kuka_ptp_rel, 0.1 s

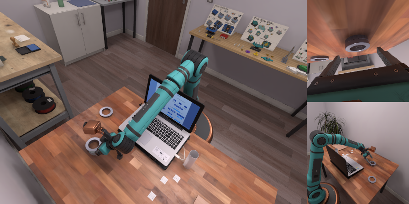R joints 17 13 107 -57 58 104, 710 -369 67, 0 -74 -67, 100 0 0, 110. Base. Camera 1045 27 916, -66 -23 -71, -42 90 11

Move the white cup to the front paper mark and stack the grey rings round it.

PTP_REL {A1 0.74, A2 0.54, A3 0.09, A4 -0.52, A5 -0.87, A6 0.24}
